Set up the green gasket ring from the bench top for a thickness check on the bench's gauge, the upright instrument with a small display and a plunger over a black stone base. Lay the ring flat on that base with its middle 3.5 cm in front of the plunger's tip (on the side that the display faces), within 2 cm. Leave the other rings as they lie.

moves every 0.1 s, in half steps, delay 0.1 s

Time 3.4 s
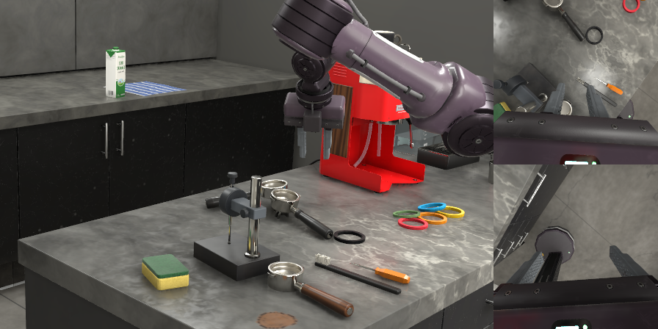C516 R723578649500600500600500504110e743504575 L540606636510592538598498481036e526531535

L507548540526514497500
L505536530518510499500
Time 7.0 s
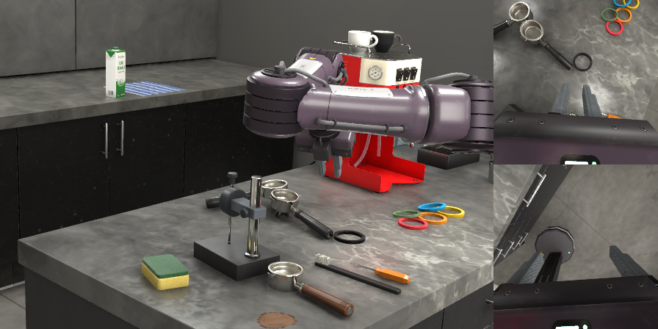C516 R723578650500600500600500504110e743505575 L553620657520582553595498467022e516564549

L574518570498504496500
L574520568498506496500
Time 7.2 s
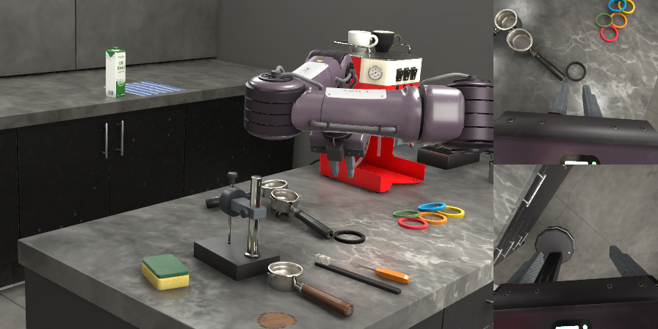C516 R723578650500600500600500504110e743505575 L559622664522582553594497466022e516567561

L572520570500506496500e529520595
L572522570498504496500
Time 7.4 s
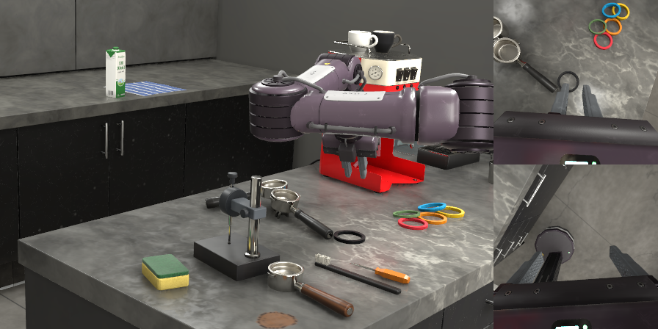C516 R723578650500600500600500504110e743505575 L569625674525583551593494464022e519571572

L572520572498504496500
L572524570498506496500
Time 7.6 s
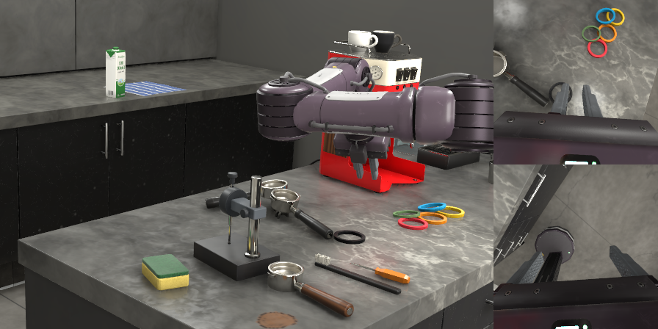C516 R723578649500600500600500504110e743504575 L577627682527582550592493462022e523573582

L572524570500506496500
L570526570500506496500
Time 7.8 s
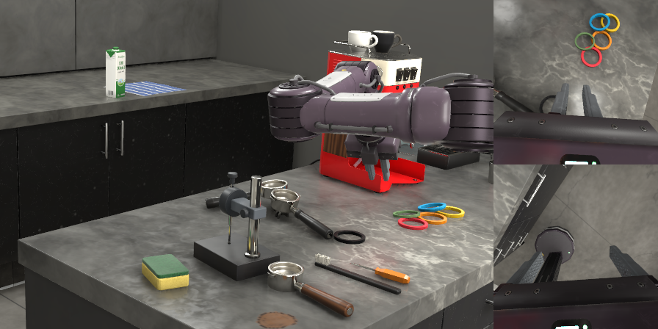C516 R723578650500600500600500504110e743504575 L583630688529583548592491461022e528575592

L570526570498504496500
L570528568498504496500
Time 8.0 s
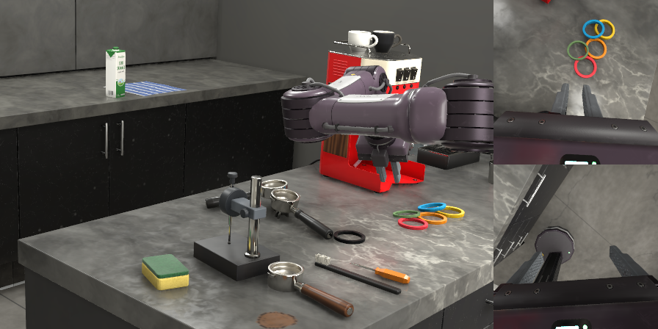C516 R723578650500600500600500504110e743504575 L593634698532582547590489458022e535577600

L568532568500504496500
L564536566500504496500
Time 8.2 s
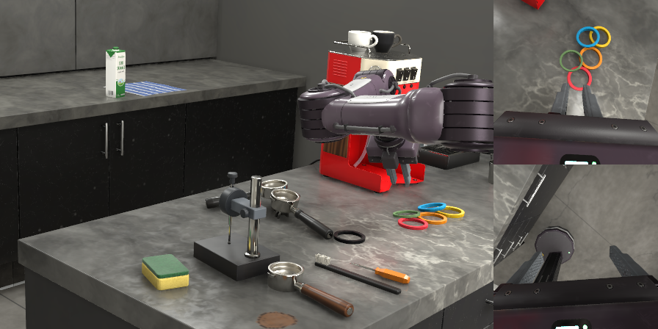C516 R723578650500600500600500504110e743504575 L598636704534582546589487457022e543579608

R500498496 L556536558500504496500
L547536547
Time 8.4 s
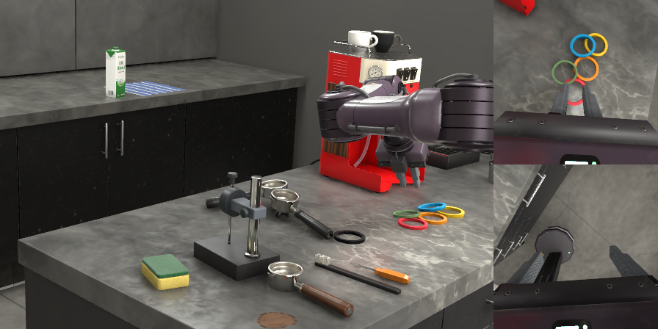C516 R724578650500600500600500504110e743504574 L606640712536582545588486456022e553580615

L533530535
L519522521
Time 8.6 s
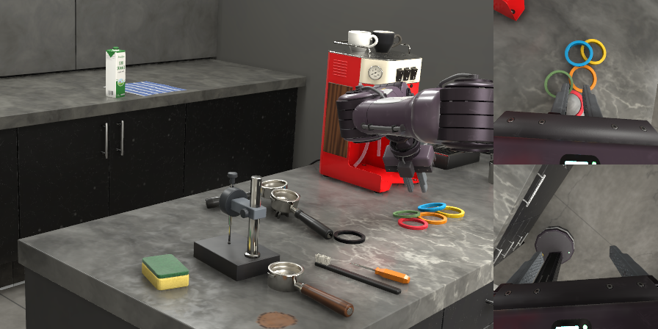C516 R724578650500600500600500504110e743504574 L613646720537582543588484454022e562581619

L506510508
hold
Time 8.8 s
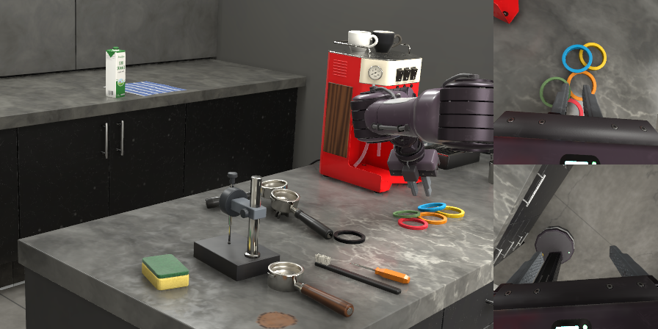C516 R724578650500600500600500504110e743504574 L616649723537582544588484454022e567581621

hold
hold
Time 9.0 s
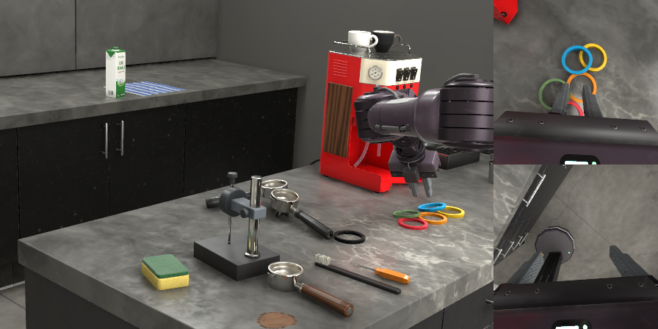C516 R724578649500600500600500504110e743504574 L617649723537582544588485454022e568581621

hold
hold
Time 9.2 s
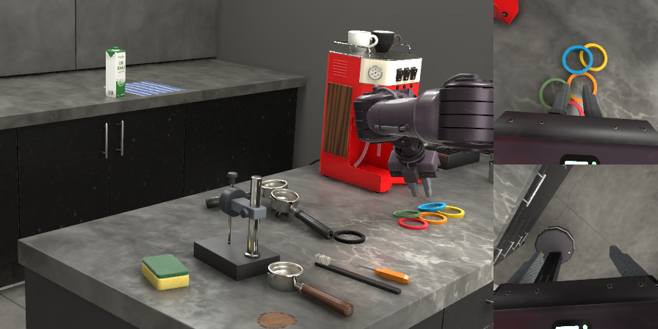C516 R724578650500600500600500504110e743504574 L616649723537582544588485455022e568581621

L498498496
L496498496
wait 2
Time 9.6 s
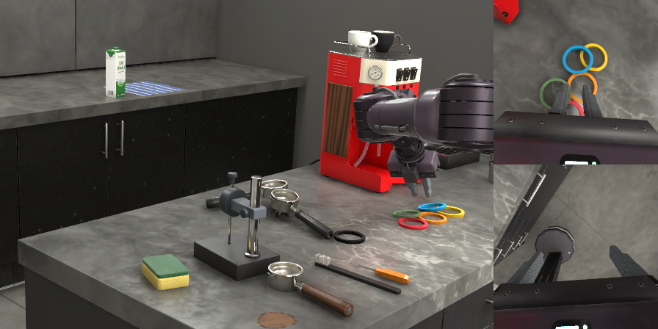C516 R724578650500600500600500504110e743504574 L616649723537582544588485455022e568581621

hold
L496516498500500498500
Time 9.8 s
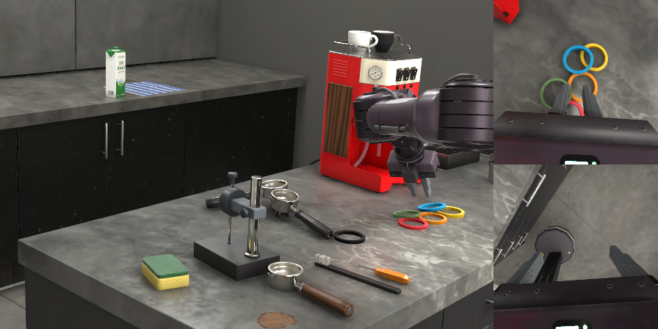C516 R724578650500600500600500504110e743504574 L616649723537582544588485455022e568581621

L494534502
L496540500
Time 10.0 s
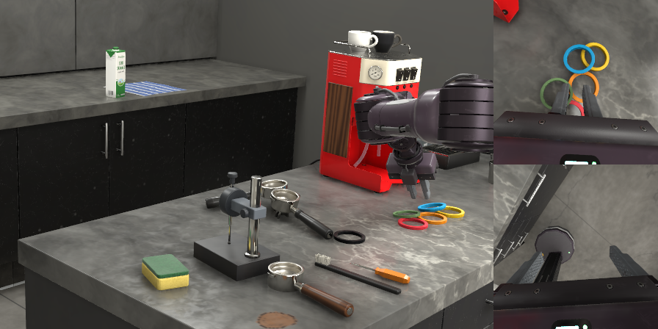C516 R724578649500600500600500504110e743504574 L616650724538581544588484455022e568582621

L500536494500502498500
L500528492
